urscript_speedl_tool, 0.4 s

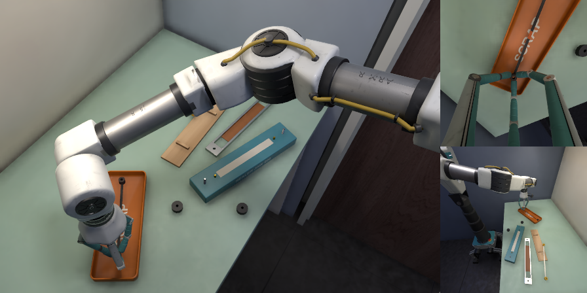R -181 843 302, 1 100 -1, 100 -1 -4, 11, tips 0 -12 199, 10 6 199, -10 7 199. Base. Camera 881, 4 82 58, 100 -5 0

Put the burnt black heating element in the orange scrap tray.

speedl(in_tool([0.000, 0.000, 0.026, 0.00, 0.00, 0.00]), a=5)
rq_move(255)
set_thumb([0.000, 0.000, 0.000])
set_index([0.000, 0.000, 0.000])
set_middle([0.000, 0.000, 0.000])
set_base([0.000, 0.000, 0.000])
